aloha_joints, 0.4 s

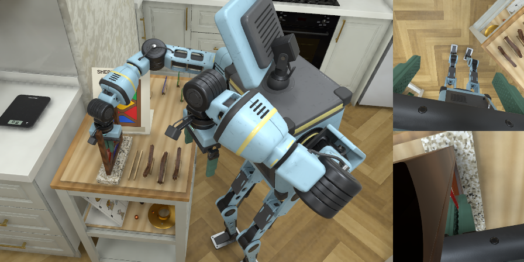R joints -64 143 62 75 104 -73 -25, 569 -289 983, 0 -1 -100, 85 -52 0, 3. L joints 146 30 -94 91 -53 106 -115, 402 141 1324, 1 -1 -100, 0 -100 1, 110. Torso joints 488. Base. Camera 656 579 1919, -34 -62 -71, -89 45 4
[2.551, 0.531, -1.634, 1.592, -0.930, 1.842, -2.008, 1.00, -1.113, 2.502, 1.089, 1.314, 1.823, -1.281, -0.428, 0.03, 0.488, 0.000, 0.000, 0.000]

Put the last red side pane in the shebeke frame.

[2.552, 0.531, -1.634, 1.592, -0.930, 1.842, -2.007, 1.00, -1.114, 2.506, 1.088, 1.308, 1.825, -1.286, -0.429, 0.17, 0.488, 0.000, 0.000, 0.000]
